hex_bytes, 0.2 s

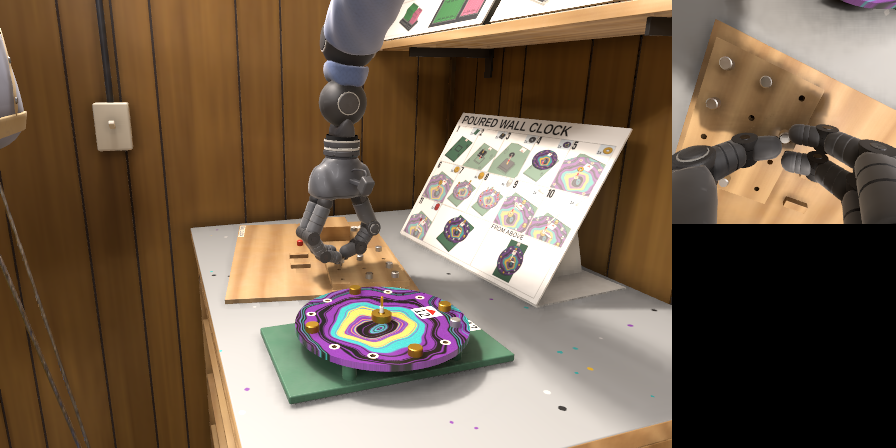R 5 299 859, -2 100 -1, -88 -3 -48, 2, tips 0 -14 159, 15 14 161, -15 8 159. Camera 337, 0 27 96, 100 0 0

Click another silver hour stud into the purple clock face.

94682C70C8057F88A6FF8800800800800800800800800800
